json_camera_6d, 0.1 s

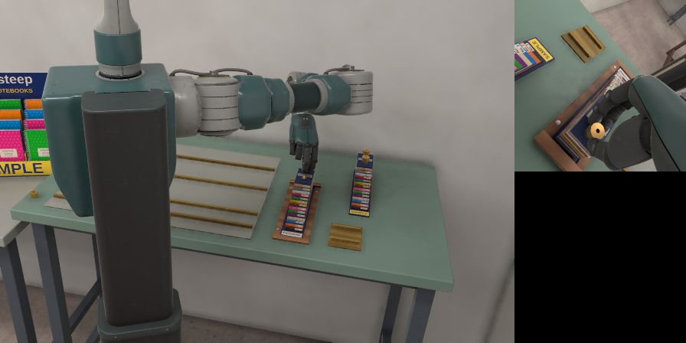R 136 -17 1485, -5 88 48, 8 48 -87, 13, tips 12 32 124, 24 60 125, 6 60 125, -10 43 56, -22 42 51. Base. Camera 768, 4 -88 -48
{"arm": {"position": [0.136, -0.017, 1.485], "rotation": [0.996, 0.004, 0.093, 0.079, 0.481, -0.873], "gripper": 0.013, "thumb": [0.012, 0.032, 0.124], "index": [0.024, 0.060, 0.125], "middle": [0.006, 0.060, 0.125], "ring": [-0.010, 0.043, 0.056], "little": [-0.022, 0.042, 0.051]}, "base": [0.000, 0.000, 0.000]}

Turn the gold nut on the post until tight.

{"arm": {"position": [0.136, -0.017, 1.485], "rotation": [0.923, 0.228, -0.310, -0.381, 0.423, -0.822], "gripper": 0.000, "thumb": [0.017, 0.046, 0.120], "index": [0.023, 0.055, 0.123], "middle": [0.006, 0.053, 0.123], "ring": [-0.010, 0.043, 0.056], "little": [-0.021, 0.041, 0.052]}, "base": [0.000, 0.000, 0.000]}
